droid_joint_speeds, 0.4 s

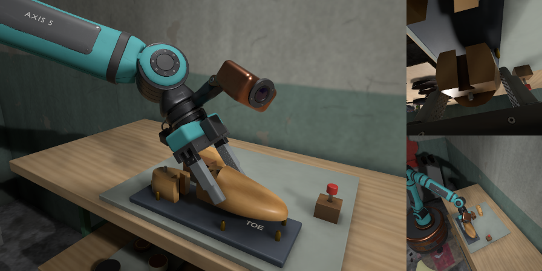R joints 9 3 106 -34 43 56, 762 -190 921, 45 -46 -77, 71 71 -1, 73. Base. Camera 616 -585 1156, 23 92 -33, 97 -23 3

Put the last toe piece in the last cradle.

[0.00, 0.02, 0.05, -0.05, -0.06, 0.07, 0.42, 0.000, 0.000, 0.000]
